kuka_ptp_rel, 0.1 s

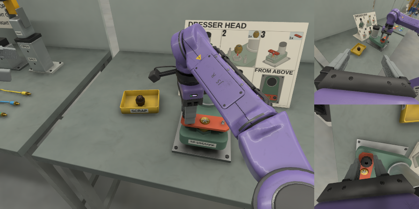R joints -39 115 -125 98 68 123 -118, 479 -366 985, 0 0 -100, 97 23 0, 40. L joints 144 67 77 125 112 46 -11, 427 70 1171, 48 -79 -38, -87 -50 -5, 94. Torso joints 611. Base. Camera 68 -367 1391, 73 16 -67, 15 -99 -7

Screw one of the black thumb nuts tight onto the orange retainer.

R: PTP_REL {A1 0.37, A2 -0.17, A3 -0.36, A4 0.16, A5 0.26, A6 -0.30, A7 -6.55}
L: PTP_REL {A1 0.03, A2 -0.03, A3 0.01, A4 0.01, A5 -0.02, A6 0.00, A7 0.06}
